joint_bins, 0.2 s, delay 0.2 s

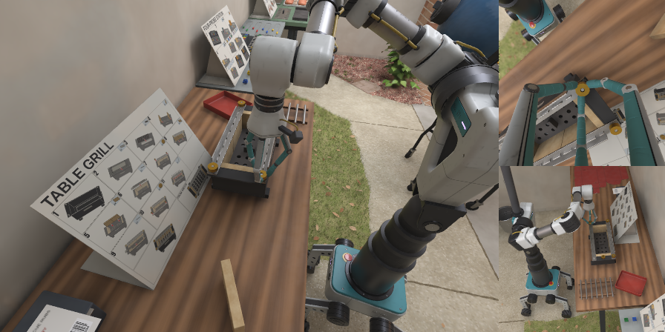R joints 122 5 -100 104 115 -78 63, 469 147 994, 0 0 -100, 86 51 0, 20, tips 0 -15 198, 15 8 198, -16 8 199. Torso joints 292. Base. Camera 362 583 1462, 22 -68 -70, -94 -34 3

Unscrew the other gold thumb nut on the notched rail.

118 129 137 128 119 118 42 32 128 128 128 128 128 128 128 128 128 129 128 128 128
